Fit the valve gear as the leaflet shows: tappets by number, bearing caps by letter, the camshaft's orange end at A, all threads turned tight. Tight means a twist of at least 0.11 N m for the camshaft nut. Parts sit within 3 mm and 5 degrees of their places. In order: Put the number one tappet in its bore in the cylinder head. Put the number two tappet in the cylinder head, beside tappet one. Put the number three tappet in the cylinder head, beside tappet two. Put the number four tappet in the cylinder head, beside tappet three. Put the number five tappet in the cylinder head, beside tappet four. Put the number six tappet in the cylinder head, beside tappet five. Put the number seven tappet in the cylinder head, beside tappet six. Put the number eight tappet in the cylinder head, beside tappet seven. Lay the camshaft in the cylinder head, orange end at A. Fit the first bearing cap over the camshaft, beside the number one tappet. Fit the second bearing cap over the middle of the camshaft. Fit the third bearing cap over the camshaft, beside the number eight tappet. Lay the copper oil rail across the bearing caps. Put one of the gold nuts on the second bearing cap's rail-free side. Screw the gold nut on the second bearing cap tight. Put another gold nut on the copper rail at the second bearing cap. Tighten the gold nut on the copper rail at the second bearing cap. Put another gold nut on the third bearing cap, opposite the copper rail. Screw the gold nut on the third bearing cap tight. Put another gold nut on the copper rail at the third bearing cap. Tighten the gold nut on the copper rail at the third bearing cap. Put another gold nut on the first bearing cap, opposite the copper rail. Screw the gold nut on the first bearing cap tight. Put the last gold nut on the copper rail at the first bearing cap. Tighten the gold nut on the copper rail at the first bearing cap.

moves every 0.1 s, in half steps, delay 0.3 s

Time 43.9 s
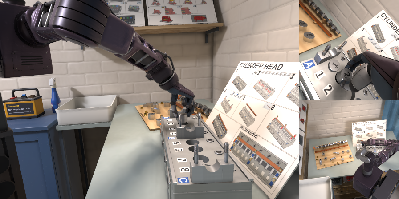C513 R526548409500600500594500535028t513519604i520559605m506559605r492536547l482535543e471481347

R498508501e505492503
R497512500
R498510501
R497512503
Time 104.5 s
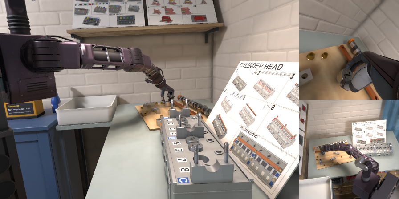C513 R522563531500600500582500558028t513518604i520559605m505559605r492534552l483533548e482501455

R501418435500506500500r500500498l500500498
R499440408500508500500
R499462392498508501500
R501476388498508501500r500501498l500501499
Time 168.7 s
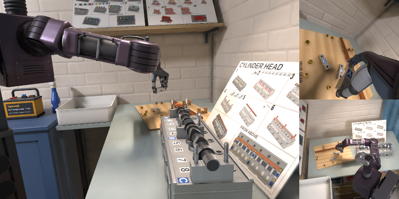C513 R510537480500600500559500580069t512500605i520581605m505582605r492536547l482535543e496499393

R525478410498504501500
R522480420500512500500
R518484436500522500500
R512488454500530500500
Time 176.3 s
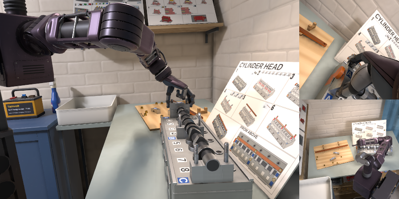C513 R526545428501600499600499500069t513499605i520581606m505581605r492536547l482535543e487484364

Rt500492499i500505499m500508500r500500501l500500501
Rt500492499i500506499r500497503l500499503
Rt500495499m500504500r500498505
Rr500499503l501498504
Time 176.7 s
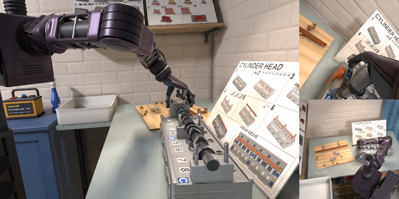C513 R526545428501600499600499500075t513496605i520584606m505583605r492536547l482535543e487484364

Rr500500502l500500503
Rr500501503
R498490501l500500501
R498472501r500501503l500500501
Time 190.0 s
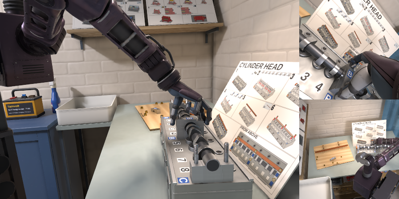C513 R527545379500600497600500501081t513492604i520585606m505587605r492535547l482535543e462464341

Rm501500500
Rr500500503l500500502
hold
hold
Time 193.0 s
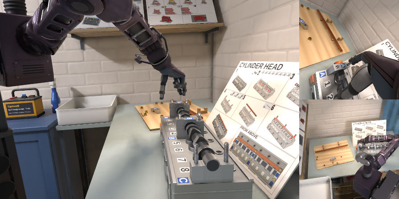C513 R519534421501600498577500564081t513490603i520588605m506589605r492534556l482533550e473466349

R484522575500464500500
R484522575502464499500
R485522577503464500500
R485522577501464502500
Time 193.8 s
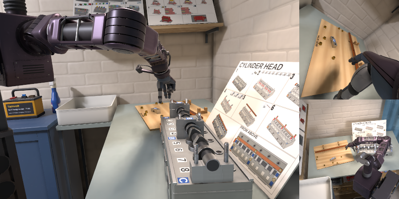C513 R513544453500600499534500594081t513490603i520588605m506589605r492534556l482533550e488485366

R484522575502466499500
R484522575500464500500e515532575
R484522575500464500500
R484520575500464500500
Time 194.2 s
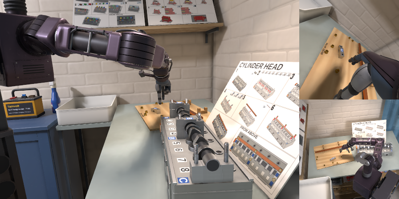C513 R510548468501600500509500600081t513490603i520588605m506589605r492534556l482533550e493496380

R483522574500464500500
R483520574500466500500
R485520570502468499500
R487516560502472499500
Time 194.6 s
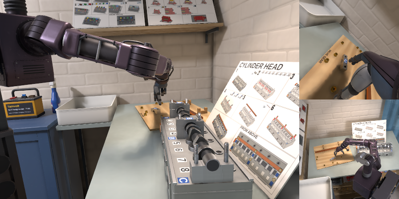C513 R508553484500600500483500599081t513490603i520588605m506589605r492534556l482533550e496502396

R489514550500476500500
R492510538500482500500
R493506526502488499500
R495502512500494497500
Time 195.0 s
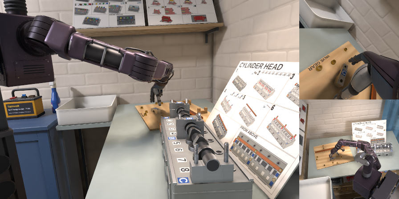C513 R505557497500600500462500592081t513490603i520588605m506589605r492534556l482533550e494507413

hold
hold
R497500500500500500500
hold
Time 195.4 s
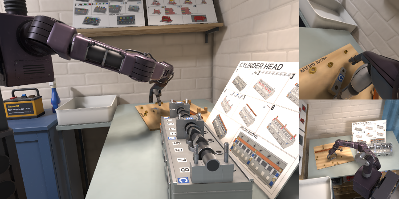C513 R504559502500600500455500589081t513490603i520588605m506589605r492534556l482533550e492508422

hold
R497510500
R496520498
R496526498
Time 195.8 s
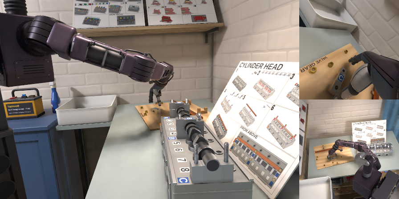C513 R504559502500600500455500589081t513490603i520588605m506589605r492534556l482533550e492508422

R499528498
R499528498
R497526500
R497518500
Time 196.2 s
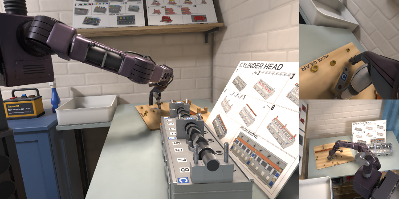C513 R504563502500600500455500589081t513490603i520588605m506589605r492534556l482533550e492510422

R497510500
R497504500
hold
hold
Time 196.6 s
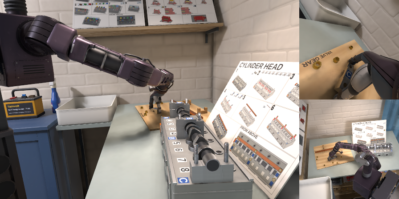C513 R504568502500600500455500589081t513490603i520588605m506589605r492534556l482533550e490513423

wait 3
R497498497
hold
hold
R497498500
hold
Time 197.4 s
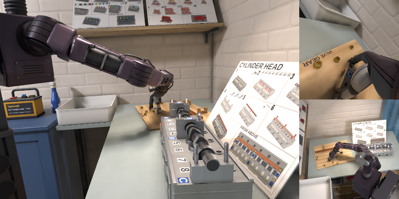C513 R504569502500600500455500589081t513490603i520588605m506589605r492534556l482533550e490513423

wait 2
Rt500509502i500495501m500495500
Rt500510502i500495501
Rt500509501i500496500
Rt500501500i500504499m500496500
Rm500495500
hold
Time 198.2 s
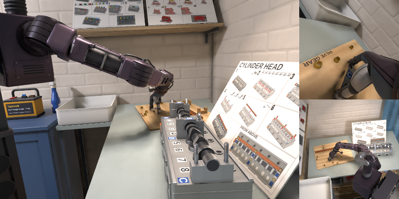C513 R504568502500600500455500589076t513496604i520583606m506585605r492534556l482533550e490513423

Rm500495500
Rt500506501i500498500m500498500
Rt500514502i500495502m500495500r500500498l500500498
Rt500521501i500492502m500492500
R497496500i500493502m500490500r500500497l501500498
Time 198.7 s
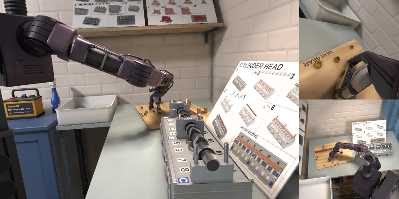C513 R504569502500600500455500589076t513495604i520587605m506581605r492534556l482533550e490513423

R497480500t500518500m500488499l501501498
R497460500i499492501r500500498
R497436500r500500498l500500498
R499420493500502500500i499493501r499500498l500500498e522458479
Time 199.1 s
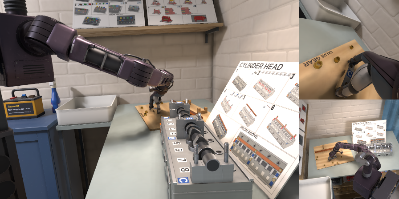C513 R504568502500600500455500589070t513500605i520584606m506582605r492534553l482533548e490513423

R501410473500512500500e526454453
R504412448500522500500i500495502r500500498l500500498
R508430421501530502500
R511452403501536502500
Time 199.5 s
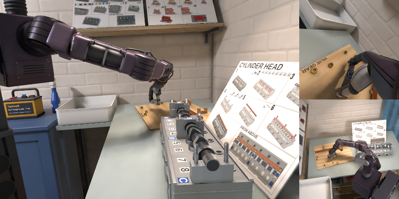C513 R504555501500600500456500590070t513500605i519582606m506581605r492534551l482533545e493507420

R513472393498538501500r500501498l500501499
R512478392498536501500
R511482390498536501500
R511482390500538500500
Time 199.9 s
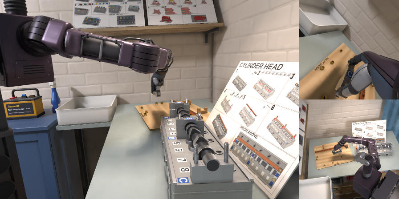C513 R506542484500600501477499597070t513500605i520583606m506581605r492534549l482533544e497500401

R514482391500538500500
R514480391498536501500m500489500r499501499l500501499
R512482392498536501500
R512482392500536500500
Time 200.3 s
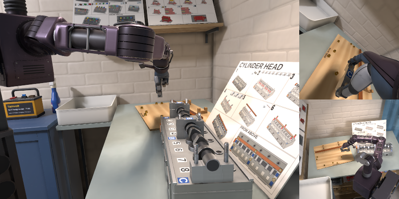C513 R509538461500600500504500600070t513500605i520583606m506581605r492535548l482534543e493491377

R514482391500538500500
R513482393498536501500e437434438
R513482393498536501500e435442450
R513482393500538500500e431444453
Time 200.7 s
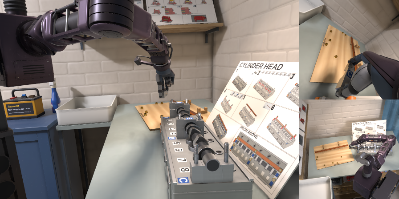C513 R513535438501600501530499595070t513500605i520583606m506582605r491536547l482535542e483477358

R513484393500538500500e433450462
R513482393498536501500e435462465
R513482393498536501500e438468471
R513482393498536501500
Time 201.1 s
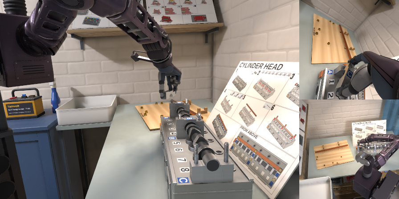C513 R516531416500600501555499584070t513500605i520583606m506582605r491536547l482535542e469463347

R513482393500536500500
R515482392499538498500
R515484392497538500500
R513482393498538501500
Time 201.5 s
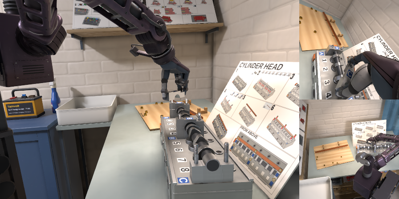C513 R519528393499600501574500567070t513500605i520584606m506582605r491536547l482535542e456456340

R515482395498536501500
R515482392500536500500
R515482392499538498500
R515482395497538500500
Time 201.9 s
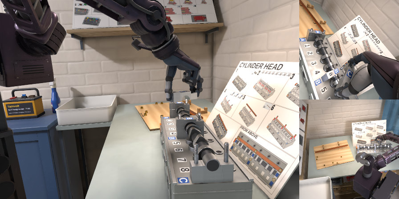C513 R522524370500600501590500545070t513500605i520584606m506582605r491536547l482535542e446453337

R513488399497536500500
R512498405500534500500
R512520420500528500500
R510538443497520500500
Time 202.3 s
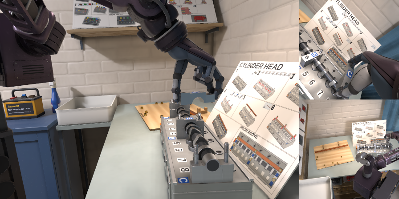C513 R525521347500600501598500519070t513500605i520584606m506582605r491536547l482535542e440454335

R505550468497510500500
R503548487
R502540499
R500528503
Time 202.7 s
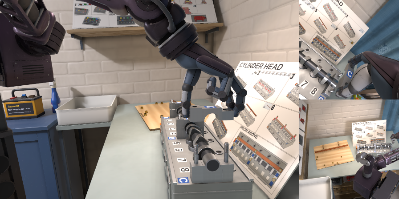C513 R527526331500600501600500502070t513500605i520584606m506582605r491536547l482535542e441457334

R498514504
hold
hold
hold
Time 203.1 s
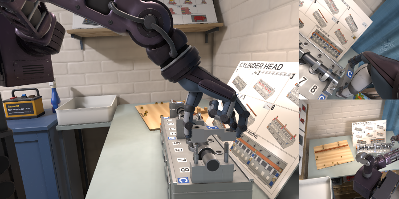C513 R527534330500600501600500501070t513500605i520584606m506582605r491536547l482535542e443461334

hold
R501500504
R502500506
hold
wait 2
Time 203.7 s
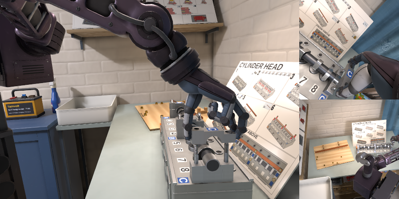C513 R527534330500600500600500501070t513500605i520584606m506582605r491536547l482535542e444462334

R498500504
R498502504503500497500
R498504504505500496500
R498506504
R498510504
R499510506
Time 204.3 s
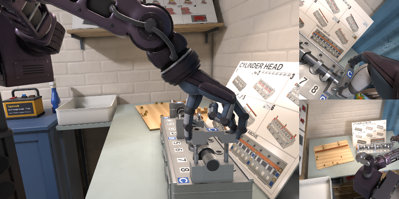C513 R528535331501600501600499501070t513500605i520584606m506582605r491536547l482535542e444462334

R501510504
R500510503
R500510503
R500510503
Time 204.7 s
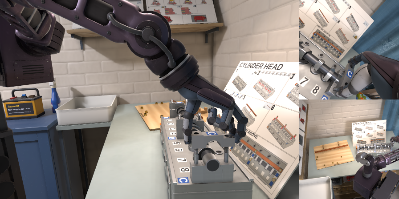C513 R527537331502600503600498501070t513500605i520583606m506582605r491536547l482535542e443464333

R498510504
R498512504
R500512503
R500510503
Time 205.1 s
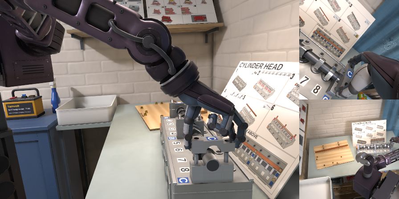C513 R527539331502600503600498501070t513500605i520583606m506581605r491536547l482535542e444465333

R501510504
R501510504
R500510503
R500510503
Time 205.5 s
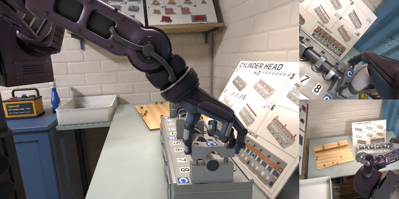C513 R527541331502600503600498501070t513500605i520583606m506581605r491536547l482535542e445466333

R500510503
R500506503
hold
hold
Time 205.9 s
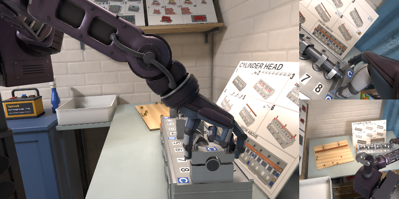C513 R527544331502600503600498501070t513500605i520583606m506581605r491536547l482535542e445468333

Rt500508501i500497501m500494501
Rt501500500i500499500m500499500
Rt500498500i500502500m500502500
Rt500496500m500504500
R498500504t500492499i500503499m500508500r500500501l500500501
Rt500492498i500503499r501497503l500498504
Ri500503499r500498505l500499503
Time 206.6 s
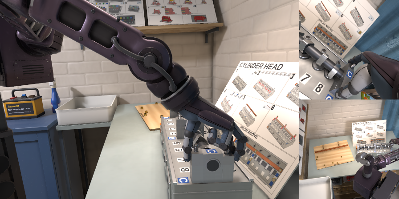C513 R528545331502600503600498501073t513497604i520584606m506582606r491536547l482535542e446468333

Rt500498499i500503499r500499503l501498505
Rr500500502l500500503
Rt500501501r500500502
Rl500500501
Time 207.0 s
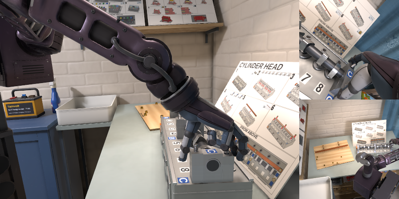C513 R527545331502600503600498501081t513489603i520587605m506590606r492533550l481534545e446468333

Rr500500502l501500501
Rr500500502
hold
Rr500500502l500500501
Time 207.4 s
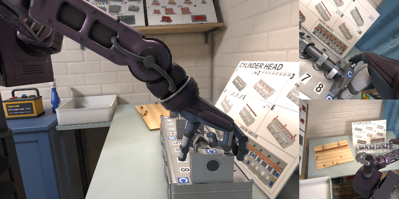C513 R527545331502600503600498501081t513489603i520589604m506590606r492533553l481534548e446468333

hold
hold
Rl500499501
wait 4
R500490503
R500476503
R497460503
R497446503
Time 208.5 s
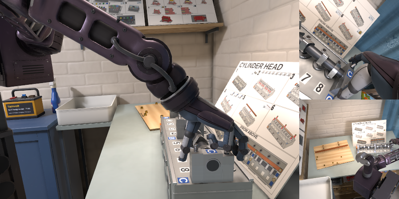C513 R527545331502600503600498501081t513490603i520589604m506590606r492533556l482533551e446468333

R498442504
R498448501
R500464503
R500482503
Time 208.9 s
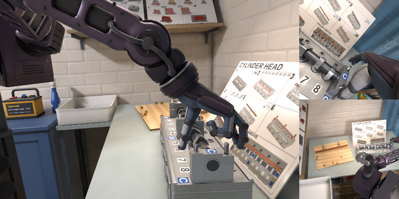C513 R527538331502600503600498501081t513490603i520589604m506590606r492533556l482533551e443464333

hold
R500500503
hold
hold
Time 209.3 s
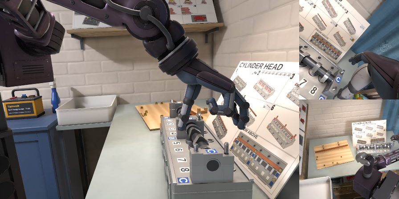C513 R527530331502600503600498501081t513490603i520589604m506590606r492533556l482533551e441461333

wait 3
Ri499500500m499500500r500499505l501500501
Ri498500500r499504527l502497513
Rm498500500r498530544l499512535
Rr498549540l494541538
Rr499549520l493553522
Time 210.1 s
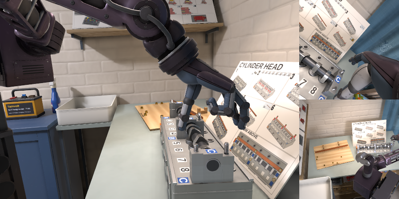C513 R527530331502600503600498501081t513490603i520589604m505590606r492532559l482532551e441462333

Rr499528504l495540504
Rr500513498l499521495
Rt500503501i500498501m500498500r500503499l500503499
R503498516t500516501i500489501m500488500r500491499l501491503
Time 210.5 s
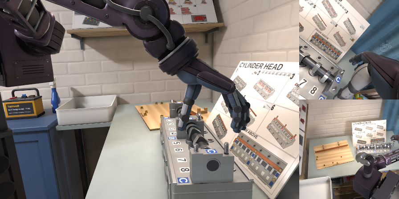C513 R527530331502600503600498501081t513490603i518589604m504590606r490580604l477573591e441462333

R508498532i500488501r500489500l500489504
R515498553i500488500m500489500r500489500l500487502e530470517
R520498572500498500500t500509499i500490499m500489499r500488500e543460527
R524498589500496500500i500489500m500489500r500488500
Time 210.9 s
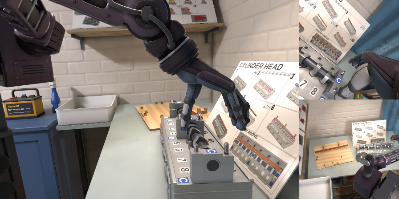C513 R528530332502600503600498501071t513499605i518582606m504583606r490581602l477576591e442461333

R528500604500496500500t500507500i500493500m500489500r500495500l500500499
R529500611500496500500t500505500i500495500m500495500r500496500l500500499
R528502614501496502500t500504500i500496500m500496500
R528502614503496500500t500503500m500499500e551502531
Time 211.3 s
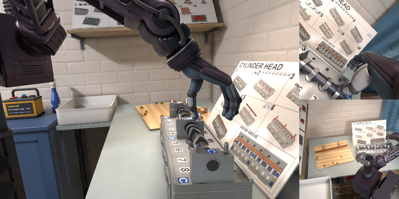C513 R532530347502600502600498503046t513510604i518568605m504569605r490566602l477566592e450453339

R528500614503496500500t499500500i500499500m500499500
R529498611502496499500t500504500i500498500m500498500
R529500608t500501500i499500500m500499500
R530500610502496499500
